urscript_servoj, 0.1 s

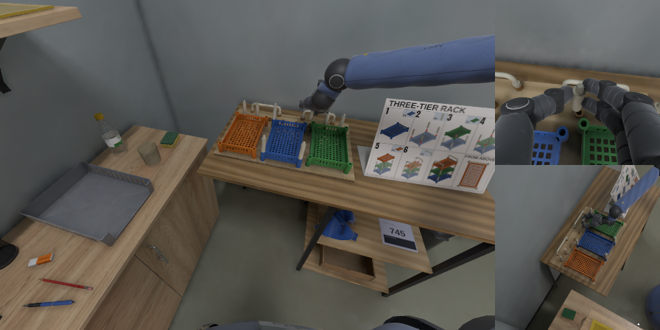R joints 108 46 -122 105 -50 -44 -114, 969 -356 135, 78 -22 -58, -27 -96 0, 11, tips 0 -17 176, 15 16 177, -15 17 178. Torso joints 653. Base. Camera 138 -10 629, 69 -3 -72, -5 -100 0
servoj([1.8908, 0.7998, -2.1264, 1.8383, -0.8733, -0.7763, -1.9851])
rq_move(237)
set_thumb([0.000, -0.017, 0.176])
set_index([0.015, 0.016, 0.177])
set_middle([-0.015, 0.017, 0.178])
set_torso([0.653])
set_base([0.000, 0.000, 0.0000])

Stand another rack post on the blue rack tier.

servoj([1.9217, 0.8445, -2.1241, 1.9011, -0.8040, -0.7337, -2.1090])
rq_move(255)
set_thumb([0.000, -0.009, 0.173])
set_index([0.015, 0.011, 0.176])
set_middle([-0.015, 0.010, 0.175])
set_base([0.000, 0.000, 0.0002])
